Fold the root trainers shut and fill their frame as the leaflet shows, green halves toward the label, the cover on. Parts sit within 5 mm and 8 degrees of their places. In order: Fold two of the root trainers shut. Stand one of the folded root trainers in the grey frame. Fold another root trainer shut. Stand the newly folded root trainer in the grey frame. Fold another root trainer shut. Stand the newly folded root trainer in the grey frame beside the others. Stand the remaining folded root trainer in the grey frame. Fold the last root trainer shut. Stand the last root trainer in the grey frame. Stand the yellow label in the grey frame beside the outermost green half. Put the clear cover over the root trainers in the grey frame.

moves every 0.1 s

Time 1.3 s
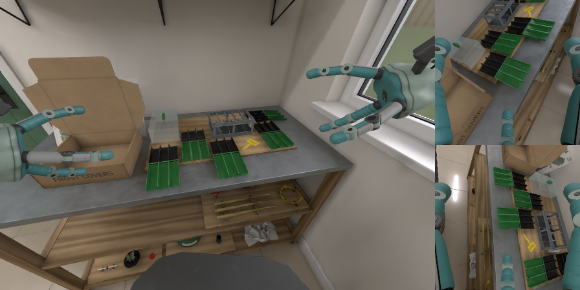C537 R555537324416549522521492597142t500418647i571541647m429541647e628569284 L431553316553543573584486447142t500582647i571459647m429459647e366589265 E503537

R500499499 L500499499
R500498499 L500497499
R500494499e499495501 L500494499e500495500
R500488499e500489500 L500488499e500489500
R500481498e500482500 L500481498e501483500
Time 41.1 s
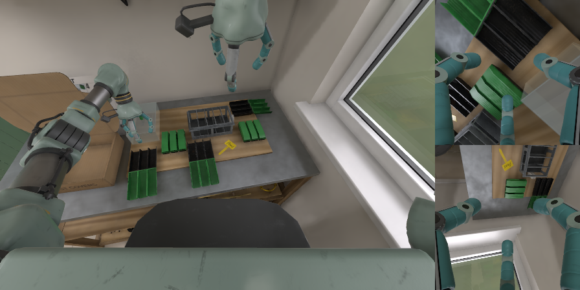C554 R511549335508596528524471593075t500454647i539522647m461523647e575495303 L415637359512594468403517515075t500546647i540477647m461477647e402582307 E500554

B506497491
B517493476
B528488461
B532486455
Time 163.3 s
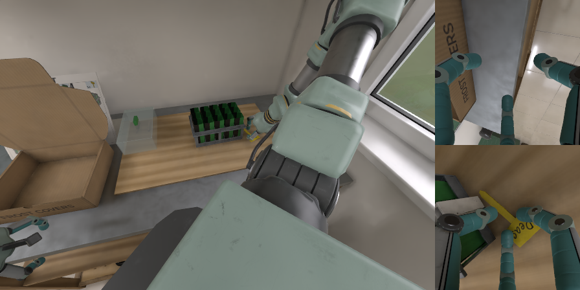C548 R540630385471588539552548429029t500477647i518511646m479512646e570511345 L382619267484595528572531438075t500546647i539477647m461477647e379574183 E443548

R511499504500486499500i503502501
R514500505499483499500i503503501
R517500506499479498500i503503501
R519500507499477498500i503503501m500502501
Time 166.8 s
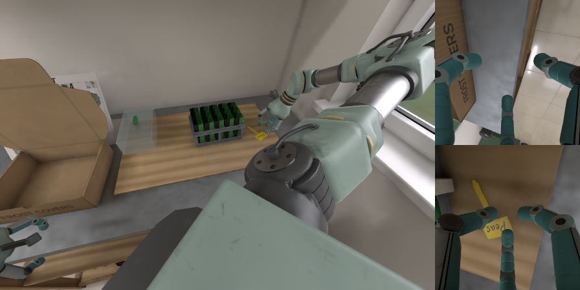C548 R555627392468594509590533471030t500477647i520512647m480512647e595532332 L382619267484595528572531438075t500546647i539477647m461477647e378574182 E443548

R476498494499537496500e484477509
R477498494499535497500e480476512
R480498495499531498500
R484498495499525499500
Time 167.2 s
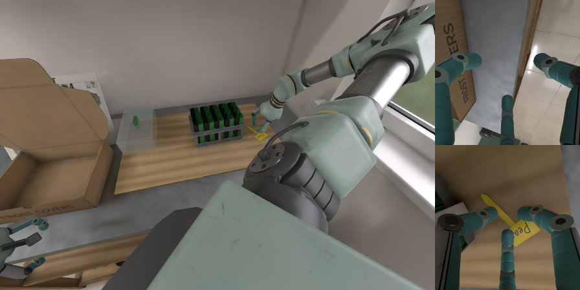C548 R548627391478596519573529438030t500477647i520512647m480512647e590524335 L382619267484595528572531438075t500546647i539477647m461477647e378574182 E443548

R489503496499518499500
R494509497
R497513499500505500500
R500512500
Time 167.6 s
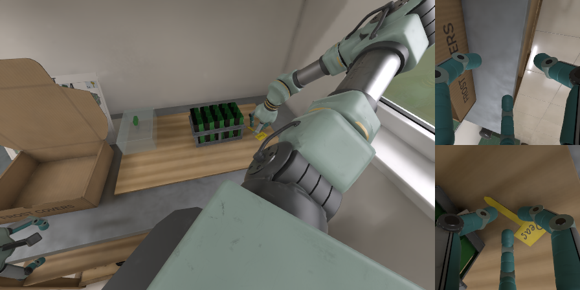C548 R545629390482596521563527427030t500477647i520512647m480512647e586522338 L382619267484595528572531438075t500546647i539477647m461477647e379574182 E443548

R505506495500499500500
R509501489500496500500
R511500487500493500500m500501500
R509499488501489500500i501502500
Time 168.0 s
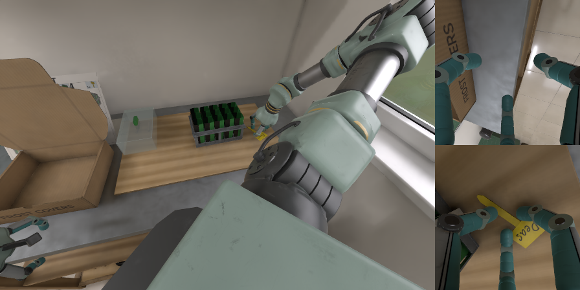C548 R547631388482596521565528429029t500477647i520510646m480510646e587522338 L382619267484595528572531438075t500546647i539477647m461477647e379574182 E443548

R509499489501486501500
R509499488501483501500m499503501
R511499488501481501500i501502501
R513499487501478501500i501502501
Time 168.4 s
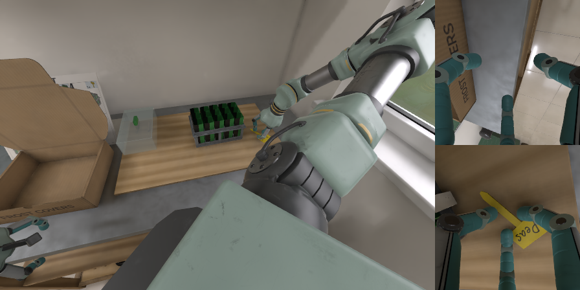C548 R550631385477596518576529442029t500477647i520511646m480510646e590523334 L382619267484595528572531438075t500546647i539477647m461477647e379574182 E443548

R516499487501476501500m498503501
R518499487500474502500i501503501m498504501
R519499488500473502500
R519499489500473502500
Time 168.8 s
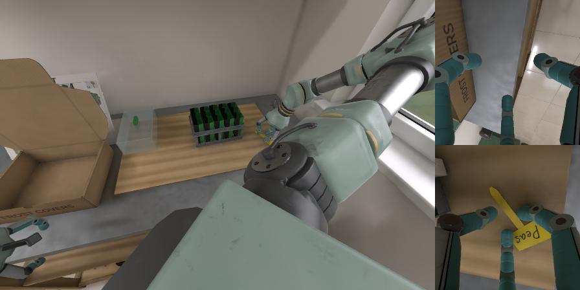C548 R555631381471595511589531466030t500477647i520511647m480511646e597527328 L382619267484595528572531438075t500546647i539477647m461477647e379574182 E443548

R520499491500474502500
R520499493500475501500
R518500495500477501500
R516500496500479501500m499503501
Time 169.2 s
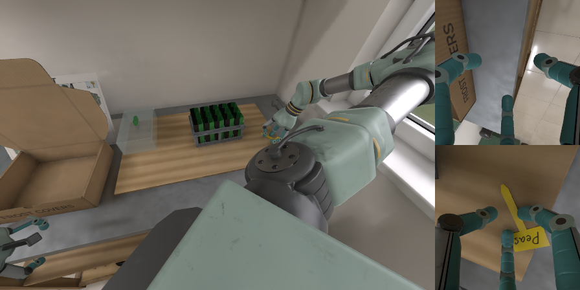C548 R561631379468595503594533493031t500477647i520511647m480512647e600531325 L382619267484595528572531438075t500546647i539477647m461477647e378574182 E443548

R514500497500483501500
R513499498500485501500
R511499499500488500500
R509499500500490500500i501504501
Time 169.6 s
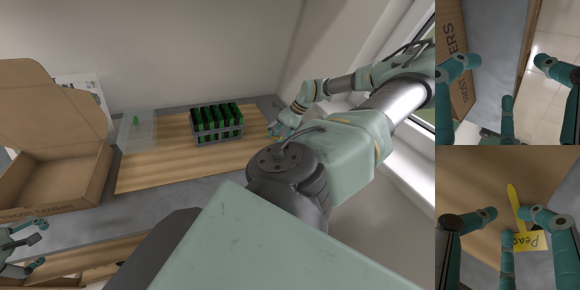C548 R565631378466594497594534510031t500477647i520512647m480512647e601534325 L382619267484595528572531438075t500546647i539477647m461477647e379574183 E443548

R507500500500494500500i501503500
R505500499500496500500
hold
Rm499504501
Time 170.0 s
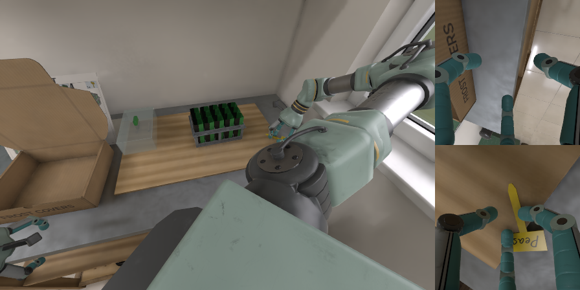C548 R566631378466594494593534516031t500477647i521512646m480511647e601534326 L382619267484595528572531438075t500546647i539477647m461477647e379574183 E443548

hold
Ri500502501
Rm498504501
hold
Rm498504501
R501500499500500498500
R501500499501500495500
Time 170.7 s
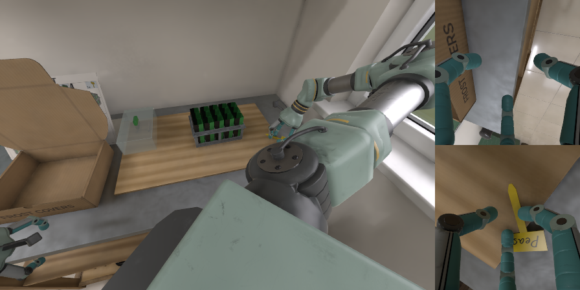C548 R566631378466594494593534516031t500477647i520512647m480512647e601534326 L382619267484595528572531438075t500546647i539477647m461477647e379574183 E443548

R499500499502500491500
R498501499502501486500
R497501499503501481500e483481515
R496501498503501479500
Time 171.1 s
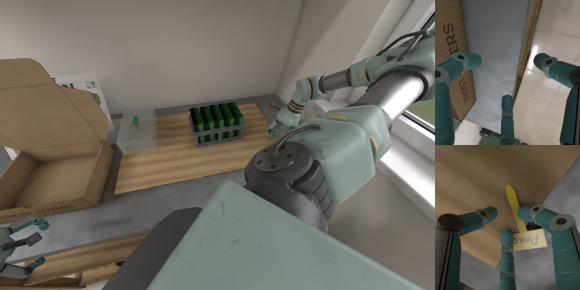C548 R566631378479598496596521517031t500477647i520512647m480512647e598530328 L382619267484595528572531438075t500546647i539477647m461477647e378574183 E443548

R496502498504500480500
R497501498503500484500
R498501499502500490500
R499500499501501494500
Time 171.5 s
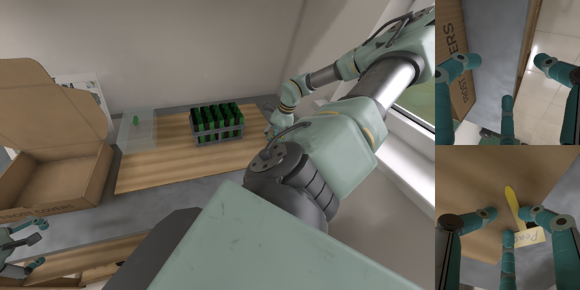C548 R565631378498600500598502517031t500477647i520512647m480513647e592524333 L382619267484595528572531438075t500546647i539477647m461477647e379573183 E443548

Ri500501501m498502501
Rm499501501
hold
R501500499500500500500
Ri501501500m499500500
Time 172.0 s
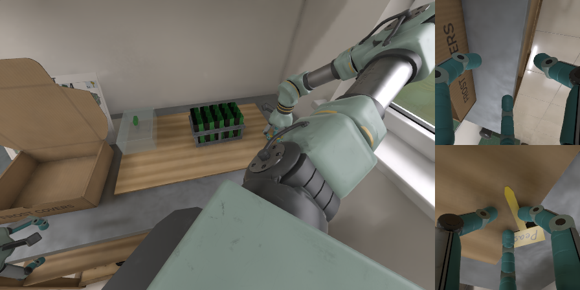C548 R565631378501600500599499517031t500477647i520512647m479513647e591524334 L382619267484595528572531438075t500546647i539477647m461477647e379573182 E443548

hold
Rt500505500i496497500m503497500
R500500499501500498500m504497500
R500500499501500496500t500506500i495497500
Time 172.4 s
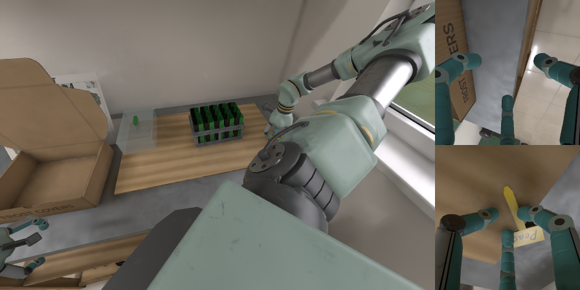C548 R565631378501600500599499517027t500480647i519511647m481511647e591524334 L382619267484595528572531438075t500546647i539477647m461477647e378574183 E443548

Rt500506500i494497500m505497500
Rt500505500i494497499m505497500
Rt500505500i494497500m505497500
Rt500506499i495497499m505497499
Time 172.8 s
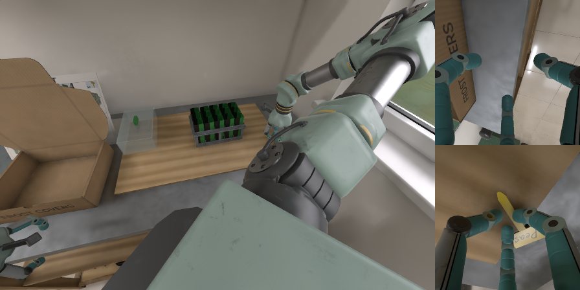C548 R565631378503600501598497518015t500484647i513508647m486508647e591523335 L382619267484595528572531438075t500546647i539477647m461477647e379574183 E443548

Rt500507499i495497499m505497499
R502501499t500506500i495497500m505497500
Rt500506500i496497500
Rt500507499i500500499m500501500
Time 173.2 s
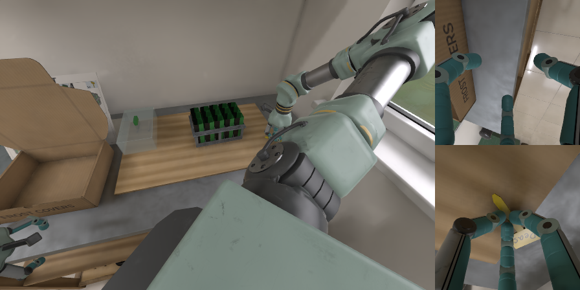C548 R565631378503600501598497518006t500489648i509505648m490505647e591524335 L382619267484595528572531438075t500546647i539477647m461477647e379573183 E443548

Rt500504498i496498498m503499498
Rt500506496i492495495m507497496
Ri492495496
Rt500505497
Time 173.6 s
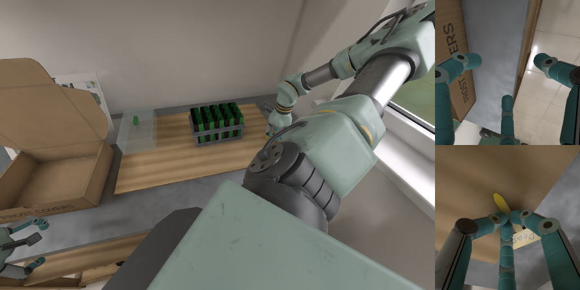C548 R565631378503600501598496518003t500491647i510505647m491503646e591524335 L382619267484595528572531438075t500546647i539477647m461477647e379573183 E443548

hold
R500501499500499500500
R500501499500497500500
R499501499500493500500
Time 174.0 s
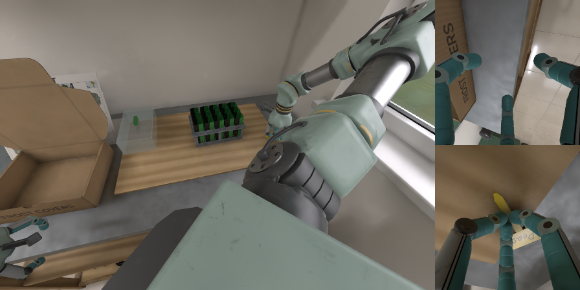C548 R565631378504600501598496519003t500491647i510506647m492503646e591523335 L382619267484595528572531438075t500546647i539477647m461477647e379573183 E443548

R498501498500489500500
R496500498500484500500
R495500498500480500500
R494500497500478500500
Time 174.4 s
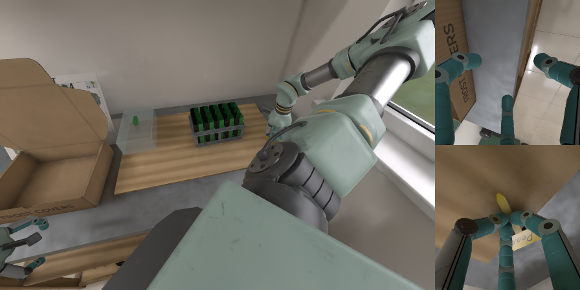C548 R564631378504600502594496534003t500492646i509508647m492502646e590523335 L382619267484595528572531438075t500546647i539477647m461477647e378574183 E443548

R494500497500477500500
R493500498500477500500
R494500498500479500500
R494501498500482500500
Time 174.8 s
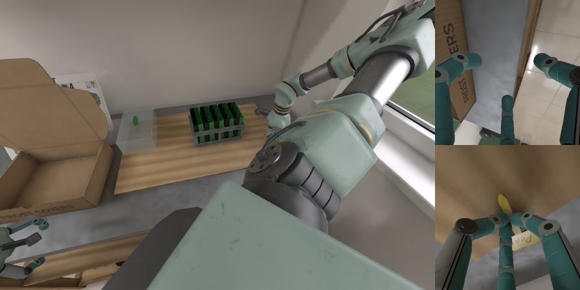C548 R562631377503600503583496556003t500493646i508509647m491502646e589523335 L382619267484595528572531438075t500546647i539477647m461477647e378574182 E443548

R496500498500487500500
R497500498500491500500
R498500499
hold
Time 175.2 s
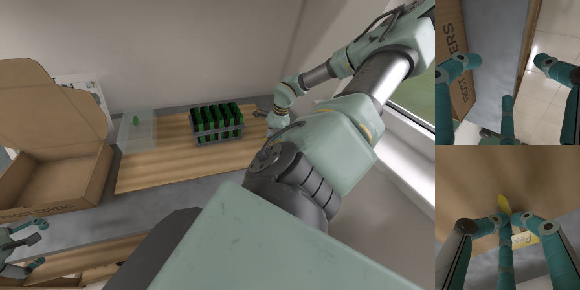C548 R562631377503600503575495566003t500492646i508509647m491502646e589522335 L382619267484595528572531438075t500546647i539477647m461477647e378574182 E443548

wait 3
R498500499
hold
R497499499
hold
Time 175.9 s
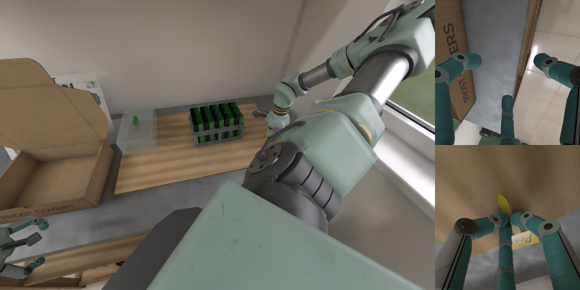C548 R561631377503600503575495566003t500492646i508509647m491502646e589522335 L382619267484595528572531438075t500546647i539477647m461477647e378574182 E443548

hold
hold
hold
Rt500503499m506500498
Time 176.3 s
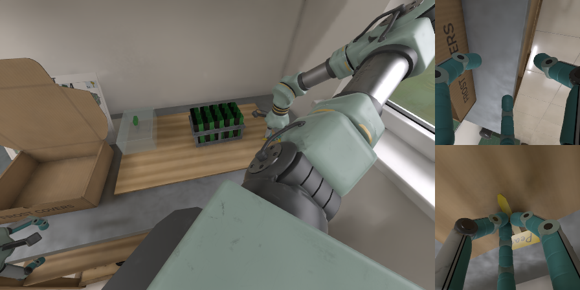C548 R561631377503600503575496566003t500492646i508508647m491502646e589522335 L382619267484595528572531438075t500546647i539477647m461477647e378574182 E443548

Rt500491502i505499500m496506501
Rt500474503i524510502m477517503
Rt500457501i534517501m468521502
R500500498t500460500i535520499m467520500
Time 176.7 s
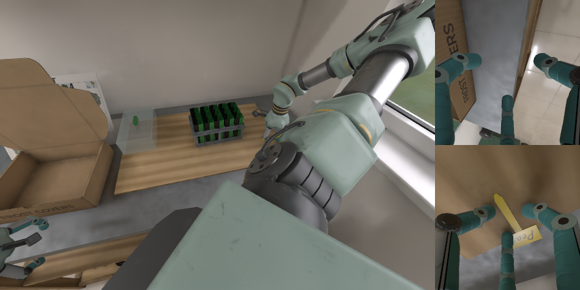C548 R561631377503600503575496566054t500467648i532518649m469518649e589522335 L382619267484595528572531438075t500546647i539477647m461477647e378574182 E443548

Rt500465497i525514496m476514497
Rt500474496i511506498m489507498
Rt500481497
Rt500491499i499500501
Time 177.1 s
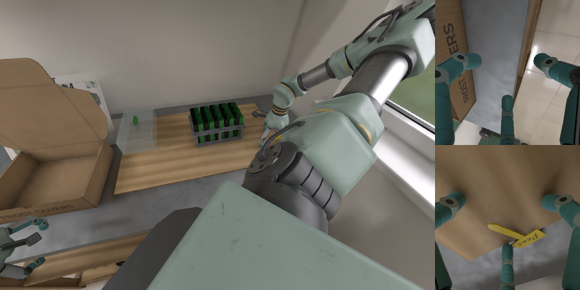C548 R561632377503600503575496566101t500435644i548528646m453527647e589523335 L382619267484595528572531438075t500546647i539477647m461477647e378574182 E443548

Rt500506502
R501497499t500511503
R500487499500499499500t500509502i499499500m501499500
R501477499500500500500t500510501i495497500m506496500e504491491
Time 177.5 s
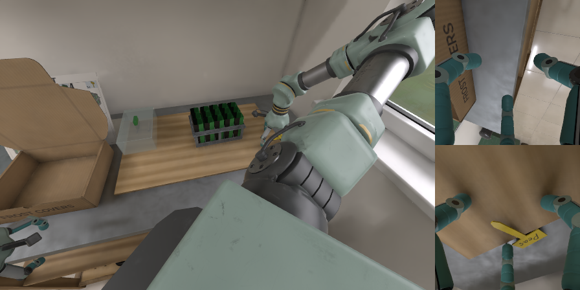C548 R561630377503600503574496567094t500443646i547527647m453527647e589522335 L382619267484595528572531438075t500546647i539477647m461477647e378573182 E443548

R505476500498507505500i494496500
R511483501496516511500t500505500m506497500
R517491502493525517500t500499500i503502500m496502500
R520495503492529520500
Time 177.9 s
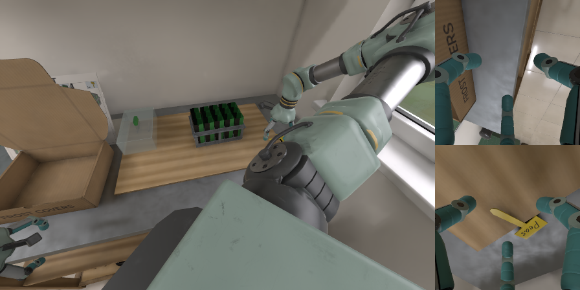C548 R564625378491600498585508552086t500447646i543525647m457525647e593522330 L382619267484595528572531438075t500546647i539477647m461477647e379574182 E443548

R520496503491531521500t500498500
R520496503491531521500
R518496502492528519500
R515496501494524517500
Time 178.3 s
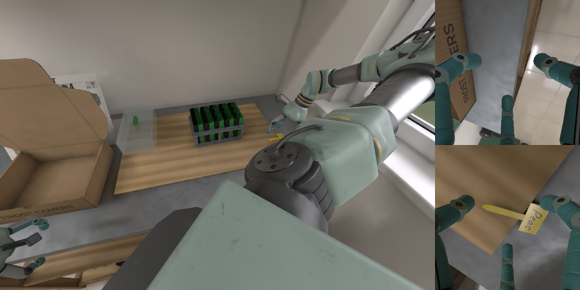C548 R569624379467594495592533519091t500446646i546527647m453527647e600528324 L382619267484595528572531438075t500546647i539477647m461477647e378574182 E443548

R510500500496516511500
R506503500498509506500
R502504499499504502500
hold
